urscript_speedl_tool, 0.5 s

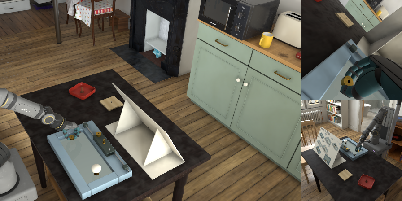R -302 1074 1127, 0 100 0, 82 0 57, 19, tips 13 22 104, 20 54 105, 6 54 105. Base. Camera 1851, 5 59 81, 100 -8 0

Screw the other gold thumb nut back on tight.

speedl(in_tool([-0.094, 0.056, -0.106, 0.00, 0.00, 0.00]), a=5)
rq_move(244)
set_thumb([0.000, 0.007, -0.002])
set_index([-0.002, -0.005, -0.001])
set_middle([0.000, -0.005, -0.002])
set_base([0.000, 0.000, 0.000])
